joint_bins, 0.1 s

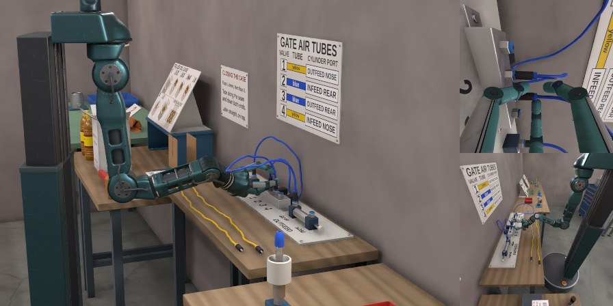R joints -7 -3 109 33 -61 -2, 564 144 89, 94 33 -2, 18 -47 86, 28, tips 0 -22 153, 19 11 152, -20 11 153. Torso joints 672. Base. Camera 398 -2044 697, 1 97 -23, 100 -1 -1

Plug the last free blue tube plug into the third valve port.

129 122 134 129 127 127 48 128 128 128 128 128 128 128 128 128 128 128 128 128
